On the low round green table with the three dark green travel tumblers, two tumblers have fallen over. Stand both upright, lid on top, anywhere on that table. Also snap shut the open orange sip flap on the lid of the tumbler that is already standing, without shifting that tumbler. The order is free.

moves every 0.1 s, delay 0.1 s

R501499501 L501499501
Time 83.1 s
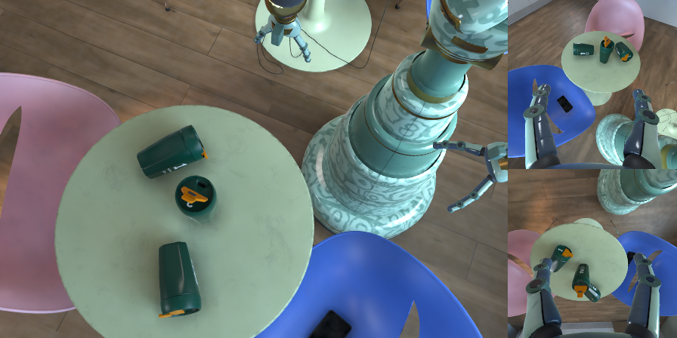C571 R510686375500600500592500461083t500451596i500549597e500601421 L569668309420559490490503599083t500550596i500451597e652681324

Rt500498499i500502499
Rt500491495i500509495
Rt500483489i500517489
Rt500480485i500521485
Rt500485487i500517486
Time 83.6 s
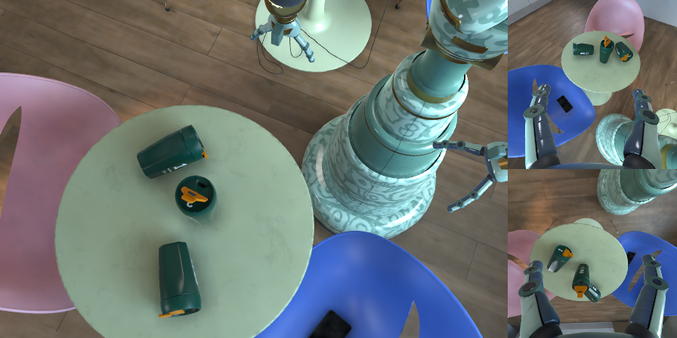C571 R510686375500600500592500461083t500439590i500559591e500601421 L569668309420559490490503599083t500550596i500451597e652681324

Ri500510491
hold
Rt500497497
hold
Re498509506
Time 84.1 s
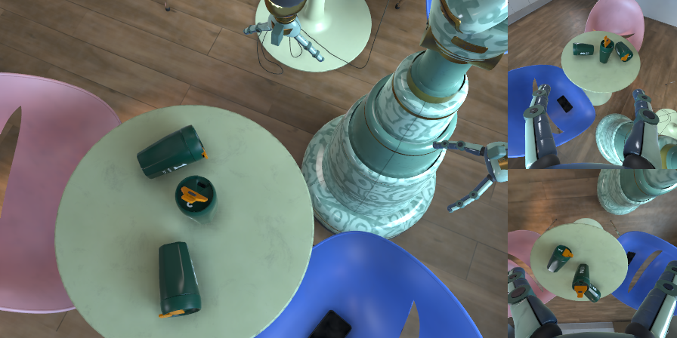C571 R510686375500600500592500461083t500429581i500573580e500601421 L569668309420559490490503599083t500550596i500451597e652681324

Re496520515
Re495526518
Re496527516
Re497526514
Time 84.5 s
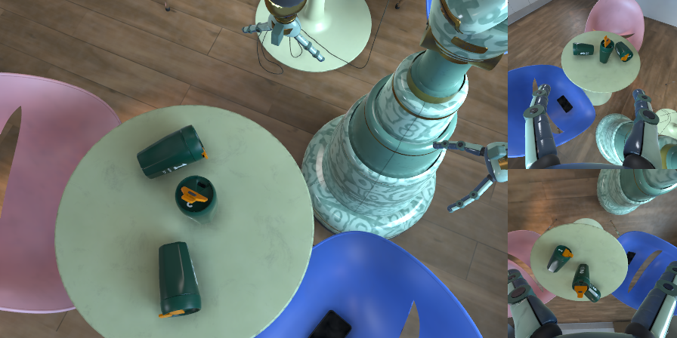C571 R510686375500600500592500461083t500427579i500573580e499607426 L569668309420559490490503599083t500550596i500451597e652681324

Re498523511
Re499521508
Re499519507
Re499517506
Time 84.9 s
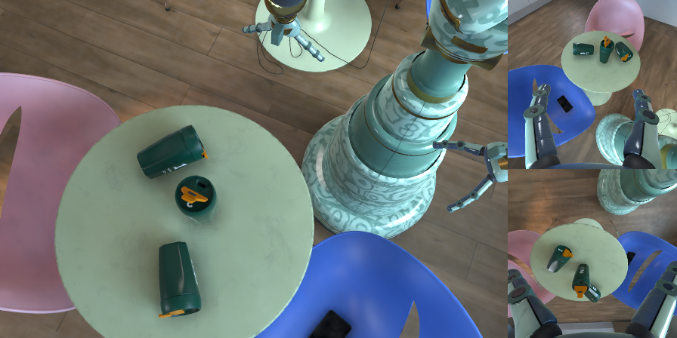C571 R510686375500600500592500461083t500427579i500573580e498617431 L569668309420559490490503599083t500550596i500451597e652682323

Re500517505
Re500516504
Re500513504
Re500512503
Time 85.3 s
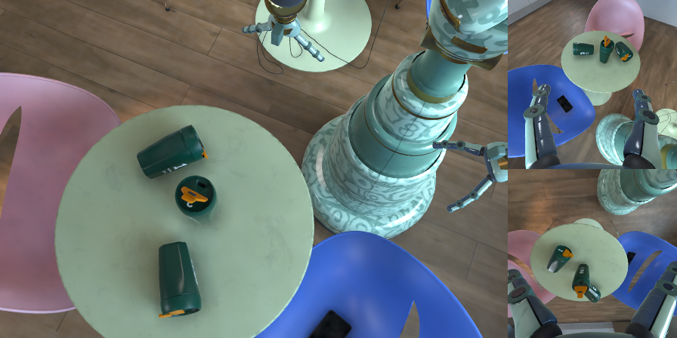C571 R510686375500600500592500461083t500427579i500573580e498624434 L569668309420559490490503599083t500550596i500451597e652681323

Re500513503
Re500513502
Re500514502
Re500512502
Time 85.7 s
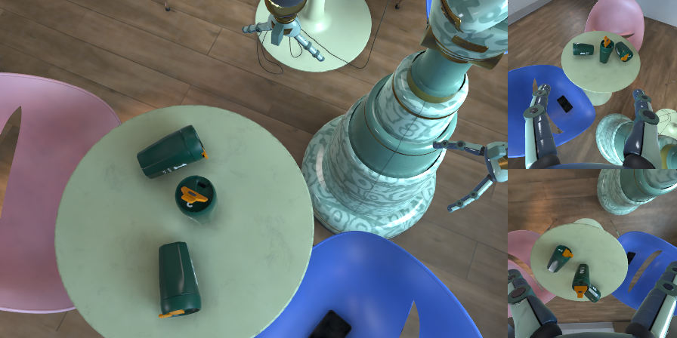C571 R510686375500600500592500461083t500427579i500573580e498630435 L569668309420559490490503599083t500550596i500451597e652681324

Re501512502 Le499500499
Re502513501
Re502513500
hold
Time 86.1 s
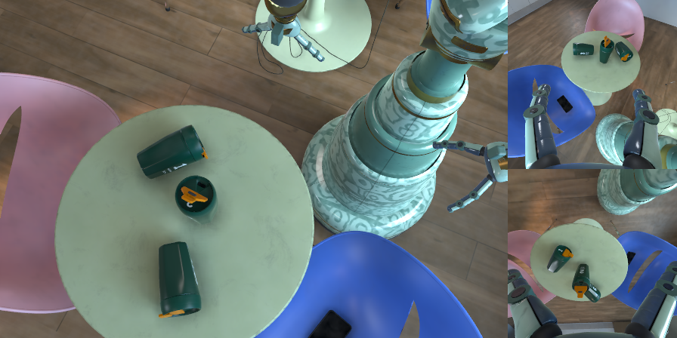C571 R510686375500600500592500461083t500427579i500573580e499635437 L569668309420559490490503599083t500550596i500451597e652682323

hold
hold
hold
R496492493499500501500t500510509i500489509
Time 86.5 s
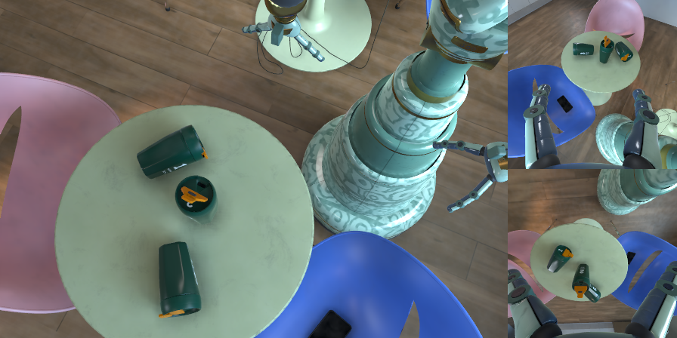C571 R510686375500600500592500461083t500427579i500573580e499637437 L569668309420559490490503599083t500550596i500451597e652681324

R491484484498501502500t500512510i500488510
R485476474497502503500i500488509
R480470467497502504500t500506504i500489507
R478466465497501504500t500503502i500489507
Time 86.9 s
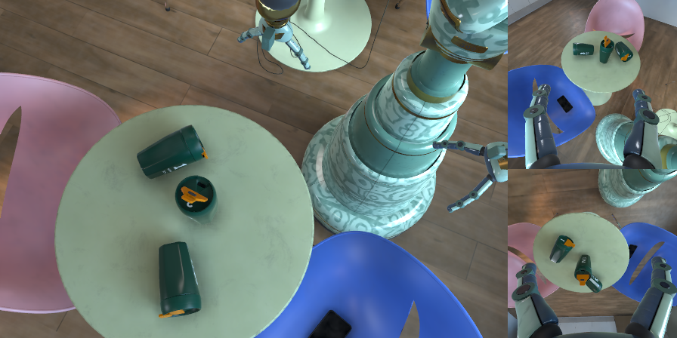C571 R506680368498600497591501459083t500438588i500563589e496636431 L569668309420559490490503599083t500550596i500451597e652681323

R478465466496501504500t500510507i500488507
R479465467496502504500t500515507i500488505
R479464467496502505500i500488502
R479464467496502505500t500511502i500489501
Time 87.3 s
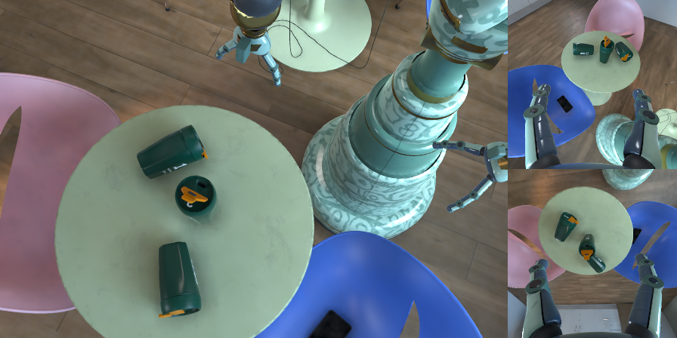C571 R494663350491599492590505457083t500450596i500548597e491631418 L569668309420559490490503599083t500550596i500451597e652681324

R479464467496502504500i500488500e496482468
R479464468496502504500t500504500i500488500e499479468
R479464469496502505500t500508500i500489500e501479468
R480463469496502505500t500508500i500488500e503481468
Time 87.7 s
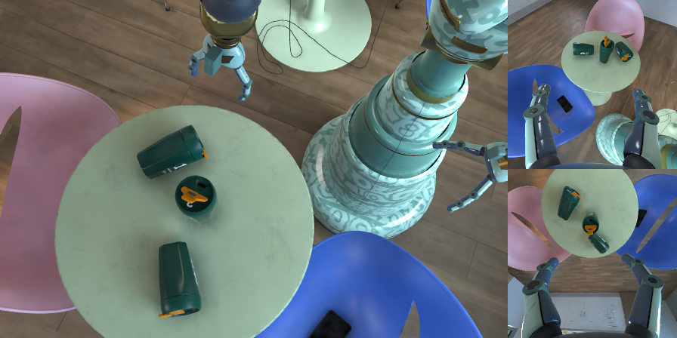C571 R485648335484598486588508453064t500458597i500534597e489623404 L569668309420559490490503599083t500550596i500451597e652681324

R481464470496502504500t500509500i500488500e505481467
R485470477497501503500t500507500i500488500e505487471
R490478485498501503500t500507500i500488500e505489480
R495488493t500507500i500488500e503494488
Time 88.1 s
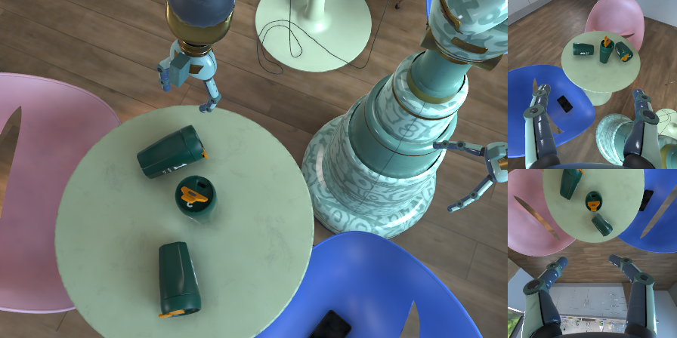C571 R477635324479596482587510451044t500468597i500522597e491616391 L569668309420559490490503599083t500550596i500451597e652681324

Rt500508500i500494500
Rt500508500i500494500
Rt500512500
Rt500511499i500498499
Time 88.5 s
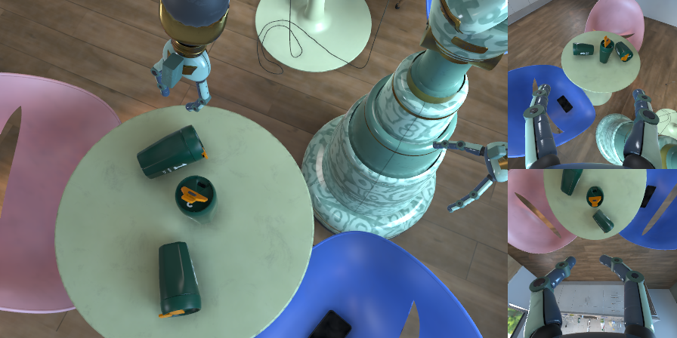C571 R476632322478596481586510451023t500478597i500512597e492614389 L569668309420559490490503599083t500550596i500451597e652681324

Rt500511497i500485494
R502499501t500505500i500499500
R503499501t500507497i500490496
Rt500500501i500507502
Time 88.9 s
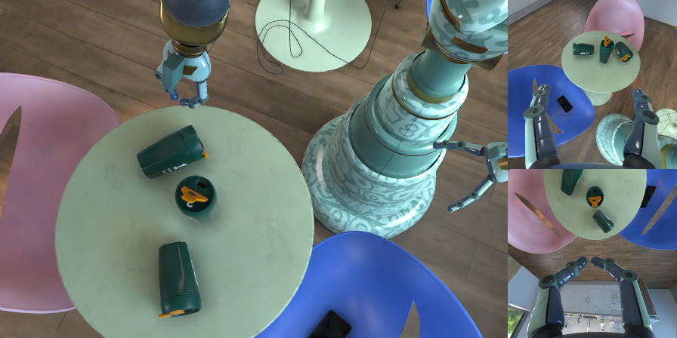C571 R476632322478596481586510451004t500489595i500504594e492614389 L569668309420559490490503599083t500550596i500451597e652681324

hold
hold
L501501501
R501502501e500506497 L501503500e500504499
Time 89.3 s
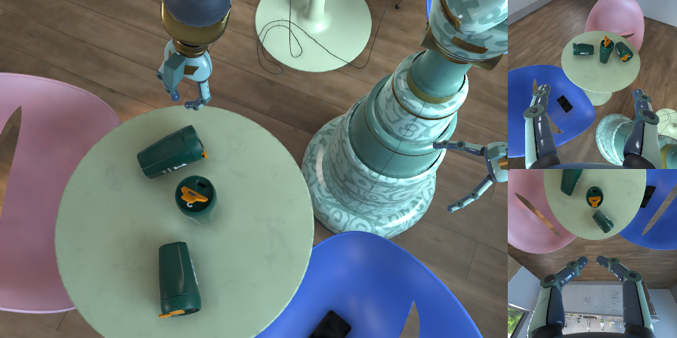C571 R476632322478596481586510451009t500490596i500510596e492614389 L569668309420559490490503599083t500550596i500451597e652681324

R501507501e499514496 L502507500e500508498
R502512501e499519495 L502511501e500512498
R502514501e499522495 L501514501e499515498
R501518501e498525495 L501518501e499519498
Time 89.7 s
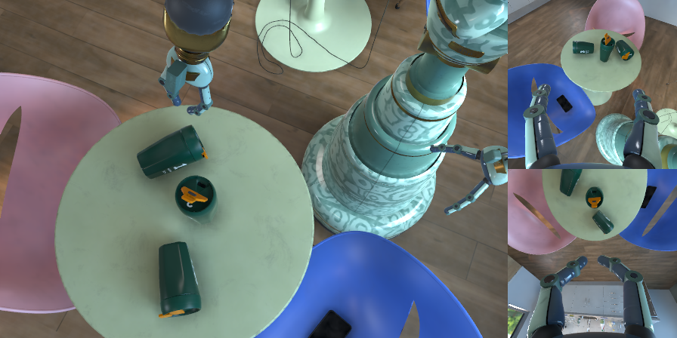C571 R476636322478596481586510451010t500489596i500510596e492619388 L569672309420559490490503599083t500550596i500451597e653685323

R501521501e498527495 L501521501e500522499
R502524501e498529496 L501524501e501523501
R502525501e498528497 L501525500e501522501
R501523501e498526496 L501523500e501522500
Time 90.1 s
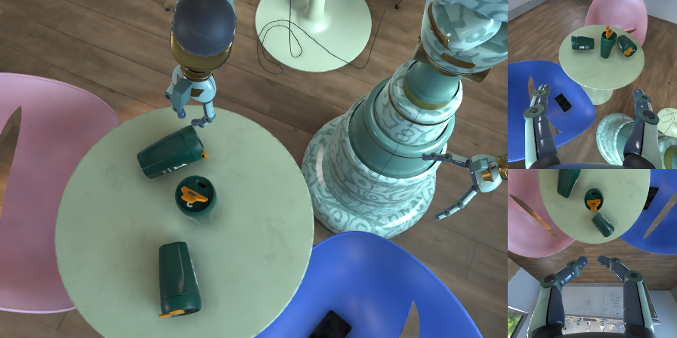C571 R476647322478596482586511451010t500489596i500510596e491631387 L569682309420559490490503599083t500550596i500451597e653694324

R501520501e499524496 L501521501e500521499
R501519500e499523496 L501520501e499520498
R501520501e499524496 L501520501e499521498
R502520501e499525496 L501520501e499521498
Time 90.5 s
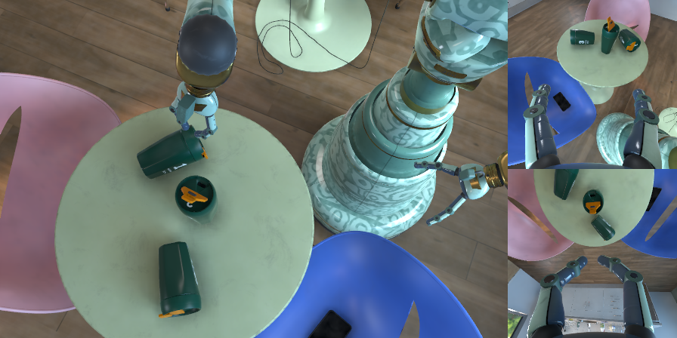C571 R476656322478596481586510451010t500489596i500510596e490642386 L569692309420559490490503599083t500550596i500451597e653703323

R502519501e499524495 L501519500e499521498
R501518500e499522495 L502518500e499520497
R501520500e499523496 L502519501e499521498
R502521501e499524496 L501521501e499522499
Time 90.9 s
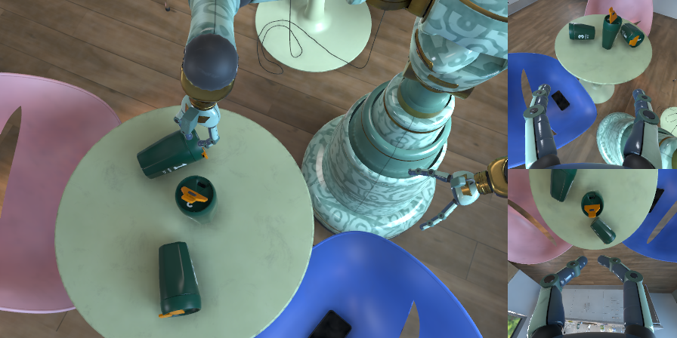C571 R476665322478596481586510451010t500489596i500510596e489653386 L569701309420559490490503599083t500550596i500451597e653712323

R501520501e499524496 L501521501e499521498
R501520501e499524496 L501521501e499521498
R501520501e499524496 L501520500e498521498
R501519501501500500500e499523495 L501518501e498521497
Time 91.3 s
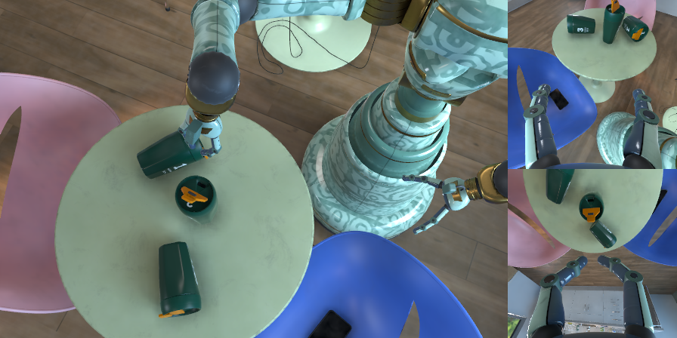C571 R476674322478596481586510451010t500489596i500510596e488664385 L569710309420559490490503599083t500550596i500451597e653722322

R502519501e499523495 L501519501e499521497
R502520501e498524496 L501521500e499522498
R501520501e498524497 L501520500e498521497
R501519501e498524496 L501519501e498521497
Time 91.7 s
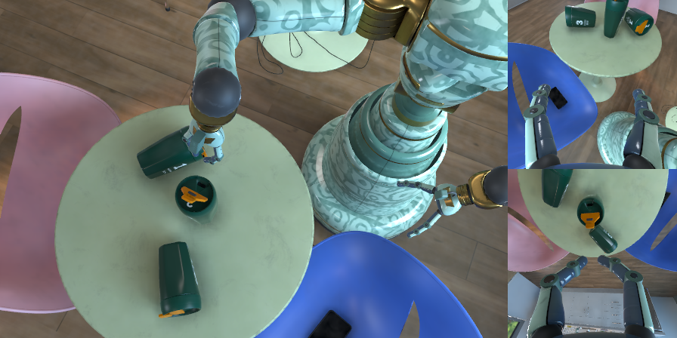C571 R476684322478596482586511451010t500489596i500510596e488674384 L569720309420559490490503599083t500550596i500451597e653732321

R501519501e498524496 L501520501e499521497
R501521501e498525497 L501521501e500521498
R501520500e498524496 L501520500e499520497
R501519500e498523496 L501521500501500500500e499521497
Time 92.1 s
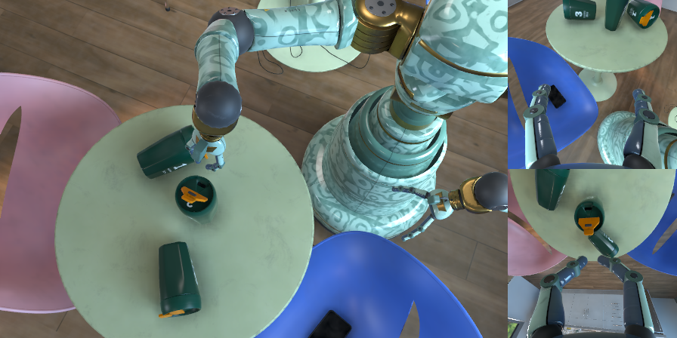C571 R476693322478596482586511451010t500489596i500510596e487685383 L569729309420559490490503599083t500550596i500451597e653741320

R502519501e498522497 L500522499e499522497
R502519501e498522498 L500524499501500499500e499522498
R501519501e498521499 L500525499502500499500e499522499
R501518501e498520499 L500524499502500499500e499522499
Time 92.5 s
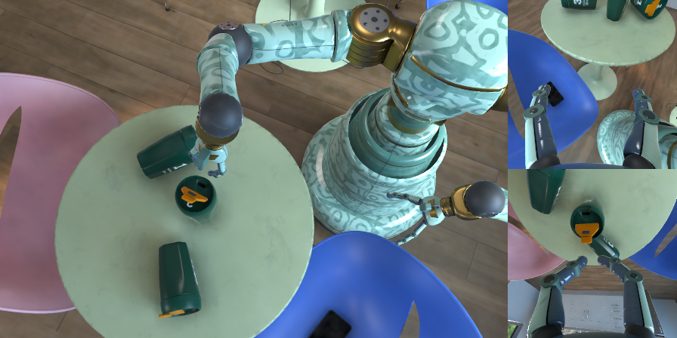C571 R476702322478596482586511451010t500489596i500510596e486695382 L569739309421560491490501599083t500550596i500451597e653750319

R501516501e498519499 L500522499502500499500e499521498
R501514501499500500500e498517498 L501519500e498520497
R502511501e499515497 L501515500501500500500e497518495
R502506501e499510497 L501509500e497512496
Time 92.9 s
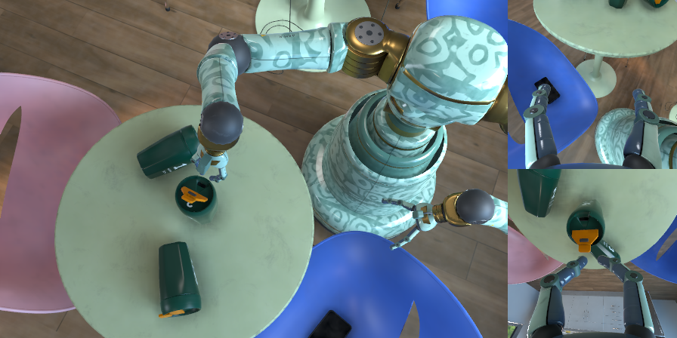C571 R476709322478596481586510451010t500489596i500510596e485703382 L569749308421561493490499599083t500550596i500451597e652760319

R501502501 L501503500
hold
R501500501
hold
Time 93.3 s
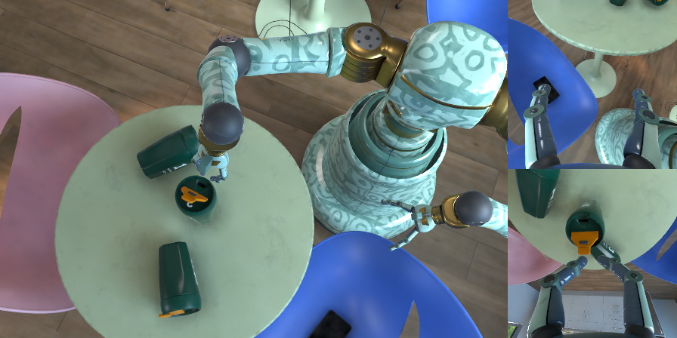C571 R476710322478596481586510451010t500489596i500510596e485705382 L569750308421561493490498599083t500550596i500451597e652763318

hold
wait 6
R494503494t500502500i500498500
R485506487t500505500i500496500e501497490
R476511479e502497484
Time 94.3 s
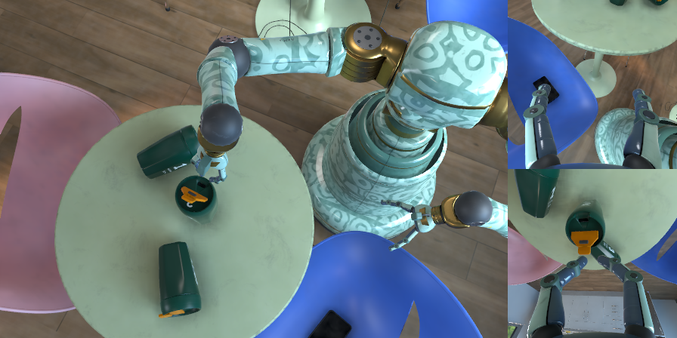C571 R475711321478596481586510451010t500490596i500510596e485705381 L569750308421561493490498599083t500550596i500451597e652763318

R470514475t500505500i500496500e504499478
R476518480500499500500t500505500i500496500
R486519488i500496500
R494516495i500495500
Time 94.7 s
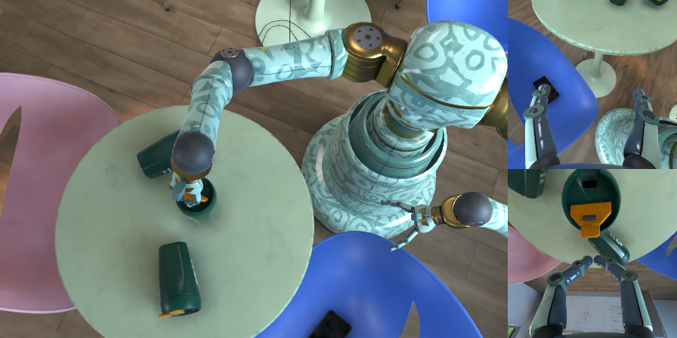C571 R464717311478596482587510451000t500496596i500506597e486705374 L569750308421561493490498599083t500550596i500451597e652763318

R499512499t500509496i500487494
R503514505t500520486i500472479
R506515509t500515491i500480487
R509506513t500505497i500492496 L500500501
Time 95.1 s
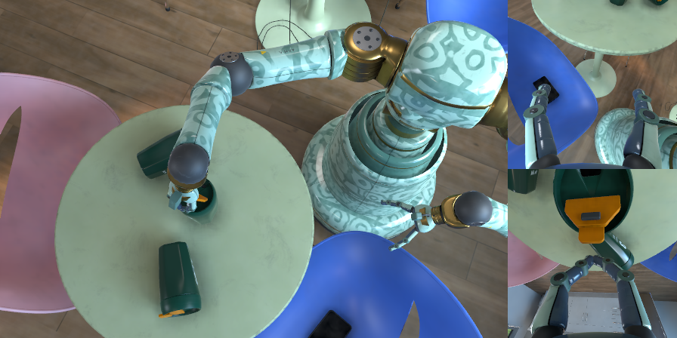C571 R462723310478596481587510452000t500497597i500504597e486708375 L569750308421561493490498599083t500550596i500451597e652763318

R511495517t500503498i500494497
R512493519t500503498i500494497
R512496520i500494497
R511501519
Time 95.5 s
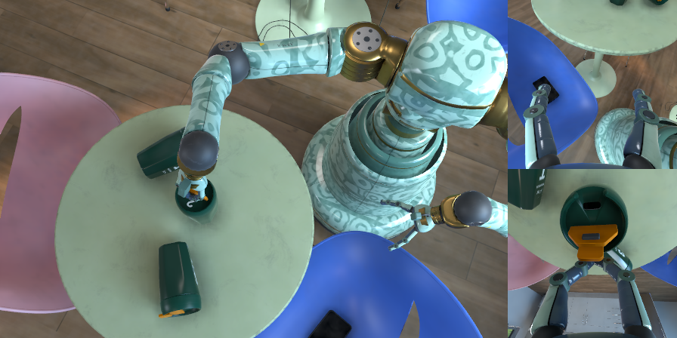C571 R466725317478596481587510452000t500497596i500505597e484709383 L569750308421561493490498599083t500550596i500451597e652763318

R511505517t500503498
R510509516t500509495i500486492
R509511514t500521485i500471476
R506512508t500528472i500465456
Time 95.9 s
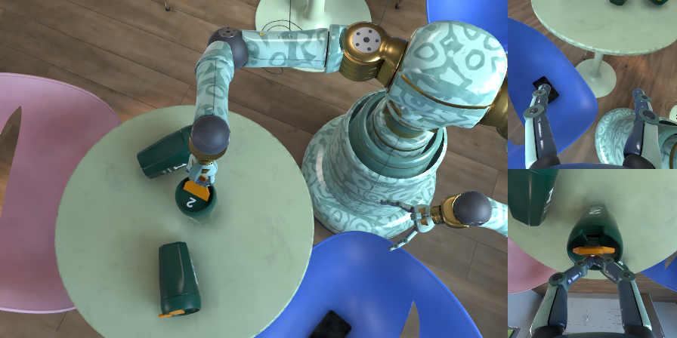C571 R470727325478596481587510452000t500497596i500504597e484710391 L569751308421561493490498599083t500550596i500451597e652763318

R503511503t500528472i500465455
R501510501t500526474
R501509501t500524478i500463456
hold
